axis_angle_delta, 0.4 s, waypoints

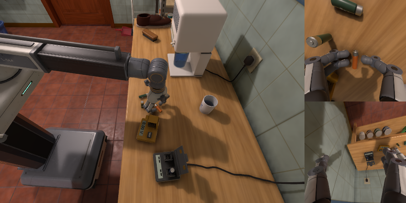R 439 -252 338, 34 -7 -94, 9 99 -4, 126, tips 0 -75 146, 12 74 147, -12 74 147. L 750 109 8, 3 4 -100, 77 63 5, 24, tips 0 21 129, 12 -20 130, -12 -20 130. Camera 738 -251 589, -2 56 -83, 100 6 2

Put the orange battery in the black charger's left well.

right position: 0.0 0.0 0.0
left position: 0.0 0.1 -1.1; rotation: -0.10 -0.99 0.11 0.1; gripper: 2.0; thumb: 0.0 -0.3 -0.1; index: 0.0 0.4 -0.1; middle: 0.0 0.3 -0.1
